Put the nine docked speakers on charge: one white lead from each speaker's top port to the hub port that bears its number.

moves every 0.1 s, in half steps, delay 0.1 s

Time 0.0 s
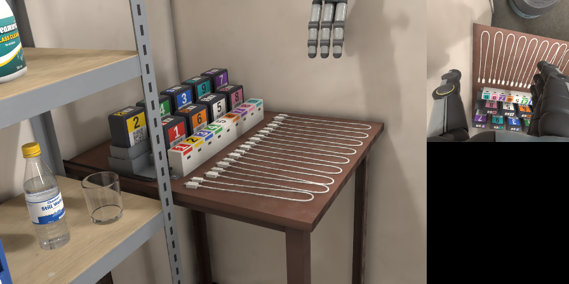C521 R573553547500600501458501409152t500408676i530590678m500590678r470590678e633412479

hold
R500496500
R500488500e500488500
R500478500e500476500
R500466500e499464502
R501456498e500458500
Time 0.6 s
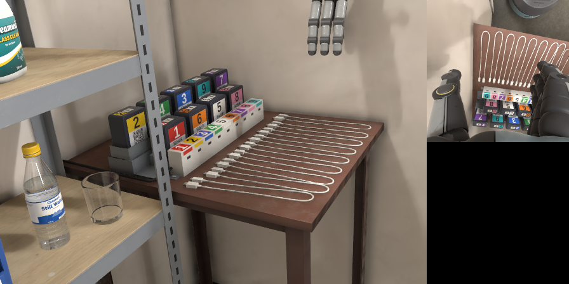C521 R573550547500600501458501409152t500408676i530590678m500590678r470590678e633408479

R500446500e502450496
R500444500e502450496
R500446500e502452496
R500454500e500456500
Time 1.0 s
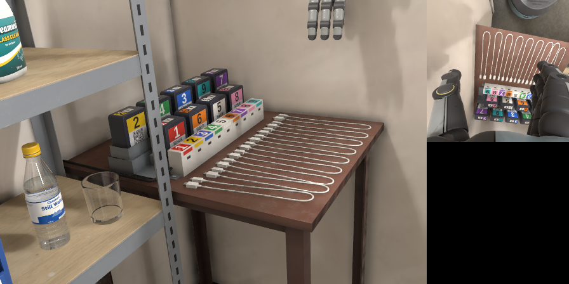C521 R573539547500600501458501409152t500408676i530590678m500590678r470590678e633398478

R501458498e500456500
R500456500e500456500
R500458500e500456500
R500456500e500456500
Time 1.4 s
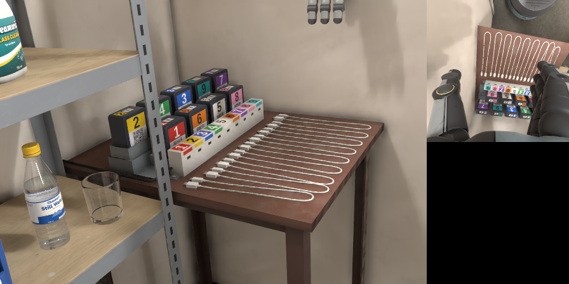C521 R573530547500600501458501409152t500408676i530590678m500590678r470590678e633389478

R501458498e499456502
R500452500e500454500
R500452500e500454500
R500454500e500456500
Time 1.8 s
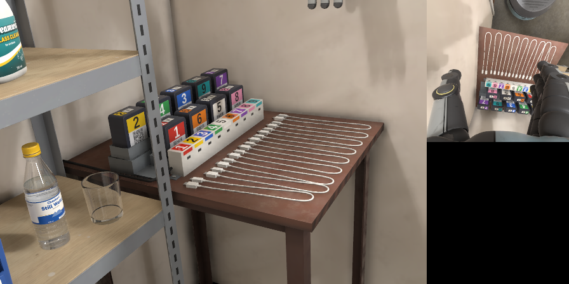C521 R573522547500600501458501409152t500408676i530590678m500590678r470590678e633382478

R500458500e500458500
R500460500e499458502
R500458500e499456502
R501456498e500454500
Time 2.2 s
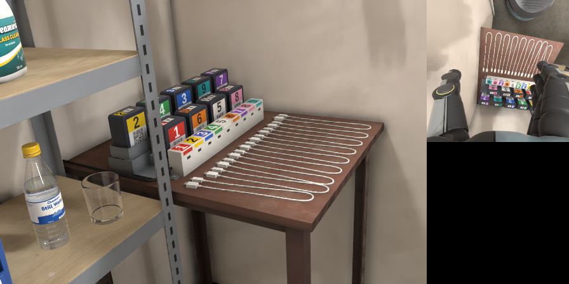C521 R573512547500600501458501409152t500408676i530590678m500590678r470590678e633371478

R501456498e500456500
R500462500e499458502
R500472500e497464505
R500484500e497478505
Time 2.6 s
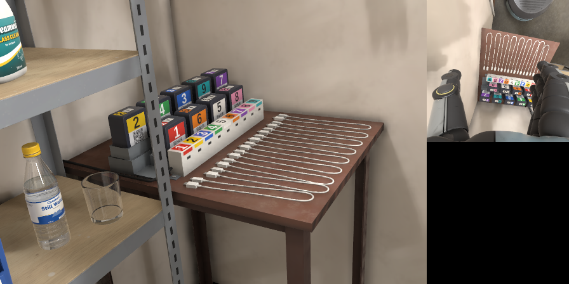C521 R573504547500600501458501409152t500408676i530590678m500590678r470590678e633362479

hold
hold
hold
hold
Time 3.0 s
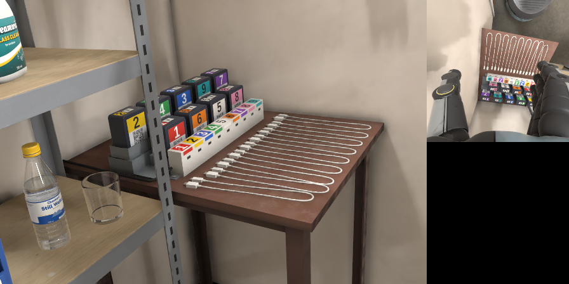C521 R573503547500600501458501409152t500408676i530590678m500590678r470590678e633361479

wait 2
Ri500506497r500506497
Ri500517492r500517492
Ri500522488r500522488
Ri500523487r500523487
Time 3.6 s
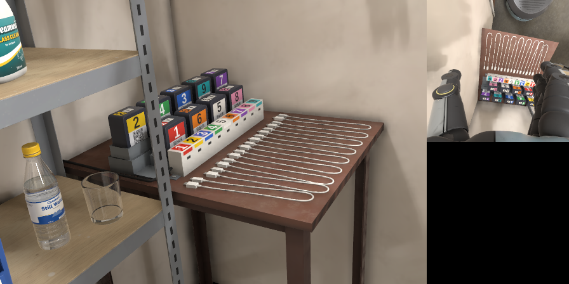C521 R573503547500600501458501409152t500408676i530600674m500590678r470600674e633361479

Ri500518488r500518488
Ri500514489r500514489
hold
hold
R493506492499508502500t500502500m500499500
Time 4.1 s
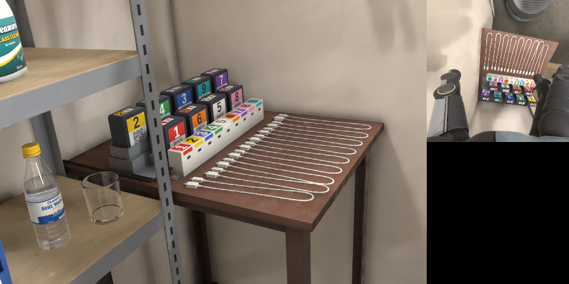C521 R573503547500600501458501409152t500407676i530621660m500590678r470621660e633361479

R487510485497514505500t500505500m500495500
R489510486496512503500t500508500m500492500
Rt500510500m500490500
Rt500511500m500490500
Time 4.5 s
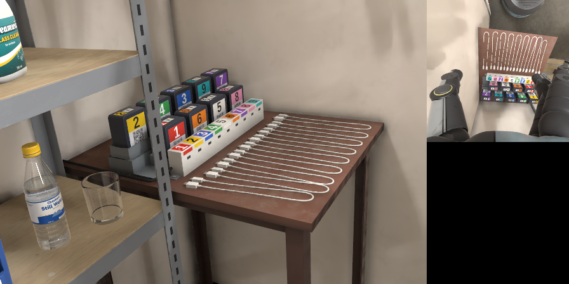C521 R572504545498600499452498413147t500414676i530621660m500583679r470621660e632362479

Rt500509499m500489499
Rt500507499m500490499
Rt500506499m500490499
Rt500506500m500490500
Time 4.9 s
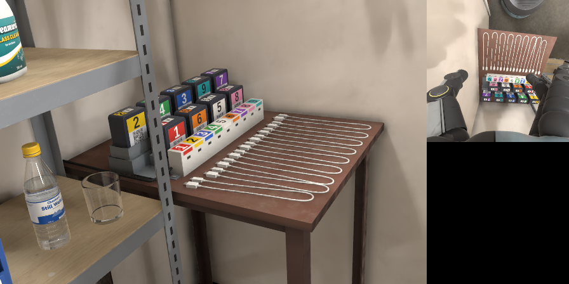C521 R572504545498600499452498413123t500424676i530621660m500570678r470621660e632362479

Rt500507500m500489500
Rt500508500m500488500
Rt500509500m500488500
R497502496499502502500t500509500m500488500
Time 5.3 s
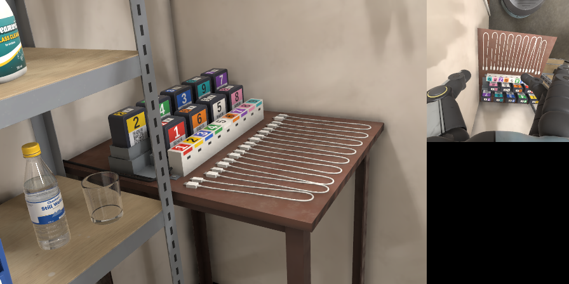C521 R572504545498600499452498412106t500430676i530621660m500559678r470621660e632362479

R495504493499508502500t500509500m500488496
R491508487498512504500t500509500m500488491
R487512480497518505500t500509500m500489487
R483516476495522506500t500509500m500490486
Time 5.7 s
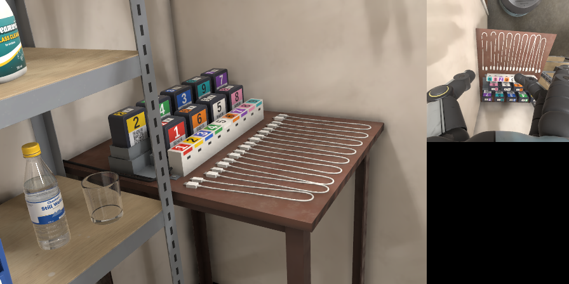C521 R570505543496600498447497416077t500441676i530621660m500541672r470621660e632362479

R480520472493528505500t500509500m500490491
R478522469492534507500t500510495m500490495
R476524463491538509500t500511490m500490498e485502495
R475524461489544508500t500512485m500494499
